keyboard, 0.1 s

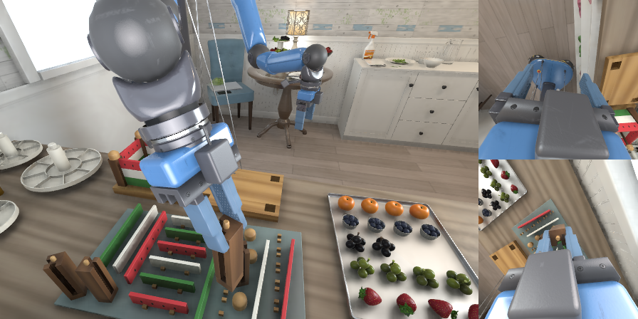R -19 234 185, 32 92 -21, -55 0 -83, 29. L 240 374 789, 0 100 0, -55 0 -83, 94. Base. Camera 539, 0 57 82, 100 1 0

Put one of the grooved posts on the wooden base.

R> d1 f1 w3 x29
